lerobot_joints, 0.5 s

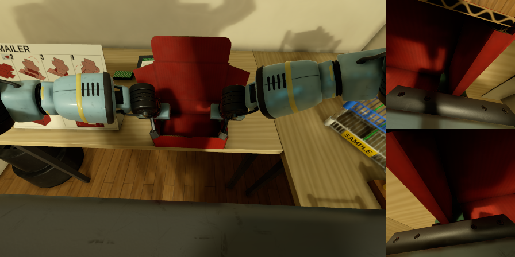R joints 120 18 -127 95 -116 52 -89, 567 -98 826, 42 -1 -91, 0 100 -1, 9. L joints 105 33 -106 100 -125 65 -101, 560 152 826, 40 1 -92, -1 100 1, 9. Torso joints 435. Base. Head 2 56. Camera 170 3 1334, 56 2 -83, 4 -100 0
{"right_j1.pos": 120.3, "right_j2.pos": 17.7, "right_j3.pos": -126.8, "right_j4.pos": 94.7, "right_j5.pos": -115.8, "right_j6.pos": 52.2, "right_j7.pos": -88.7, "right_grip.pos": 9, "left_j1.pos": 105.2, "left_j2.pos": 33.2, "left_j3.pos": -105.6, "left_j4.pos": 99.5, "left_j5.pos": -125.3, "left_j6.pos": 65.1, "left_j7.pos": -101.4, "left_grip.pos": 8, "t1.pos": 434.7, "forward.pos": 0.0, "left.pos": 0.0, "turn_left.pos": 0.0, "pan.pos": 2.2, "tilt.pos": 55.6}

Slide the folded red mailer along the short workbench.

{"right_j1.pos": 119.0, "right_j2.pos": 26.6, "right_j3.pos": -125.4, "right_j4.pos": 93.6, "right_j5.pos": -116.6, "right_j6.pos": 50.0, "right_j7.pos": -97.8, "right_grip.pos": 7, "left_j1.pos": 104.4, "left_j2.pos": 22.0, "left_j3.pos": -104.0, "left_j4.pos": 89.4, "left_j5.pos": -123.7, "left_j6.pos": 66.5, "left_j7.pos": -101.0, "left_grip.pos": 7, "t1.pos": 434.5, "forward.pos": 0.0, "left.pos": 0.0, "turn_left.pos": 0.0, "pan.pos": 2.2, "tilt.pos": 55.6}
